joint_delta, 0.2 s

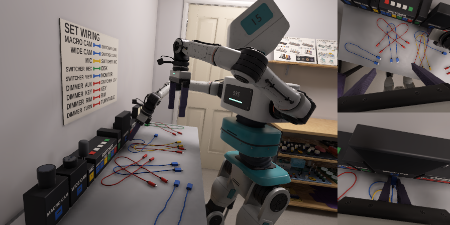R joints 92 45 -105 96 63 -71 82, 588 -279 48, 41 -18 -89, -40 -92 1, 19. L joints 116 10 -90 79 114 -99 71, 440 4 280, 0 0 -100, 0 -100 0, 128. Torso joints 372. Base. Camera 734 792 468, -31 -92 -23, -95 29 9

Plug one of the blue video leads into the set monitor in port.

R498495503479503506486481 L499499500498500500499500 B500500500
